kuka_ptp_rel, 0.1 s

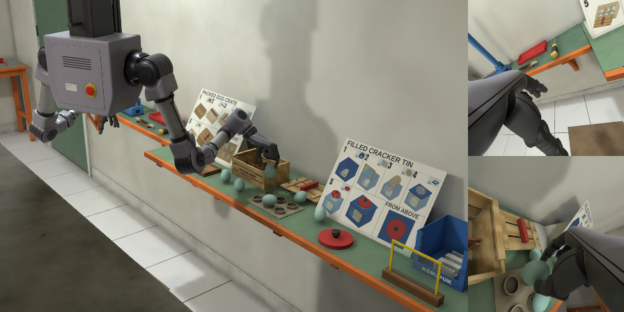R joints 3 18 98 -33 -99 59, 385 -507 127, -26 -26 -93, 33 -93 16, 18, tips 15 23 124, 22 69 126, 5 44 66, -12 41 58, -27 38 54. L joints 1 25 108 21 -70 8, 486 385 112, 0 0 -100, -100 0 0, 96, tips 15 12 123, 26 -105 124, 5 -106 125, -16 -106 122, -40 -102 103. Torso joints 527. Base. Camera -1447 -1293 956, 83 43 -37, 46 -89 0

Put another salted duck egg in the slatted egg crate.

R: PTP_REL {A1 3.75, A2 -2.33, A3 -2.42, A4 -2.31, A5 -1.11, A6 -1.11}
R: GRIP(3.4)
L: PTP_REL {A1 -0.10, A2 -0.03, A3 0.08, A4 -0.03, A5 0.00, A6 0.03}
